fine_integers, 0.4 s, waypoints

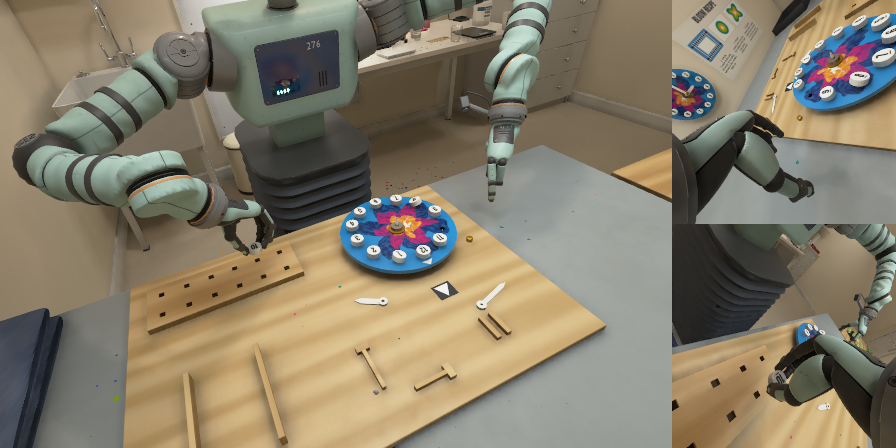R 428 -227 91, 0 -1 -100, -35 94 -1, 16, tips 13 25 104, 18 53 105, 3 54 105. L 480 236 79, 0 0 -100, -77 64 0, 48, tips 13 2 103, 12 -80 105, 5 -37 62. Base. Camera 915 -239 480, -74 25 -62, 40 91 -10
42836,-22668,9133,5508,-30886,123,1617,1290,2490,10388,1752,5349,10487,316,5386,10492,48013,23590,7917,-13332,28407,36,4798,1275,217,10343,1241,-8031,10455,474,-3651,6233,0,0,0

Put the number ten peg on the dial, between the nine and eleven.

46300,-6579,9145,5483,-30934,11,117,1380,3935,9918,1702,4551,10226,359,4800,10250,48023,23651,7887,-13333,28416,15,4779,1296,219,10383,1286,-8042,10461,472,-3650,6223,-8,3,1
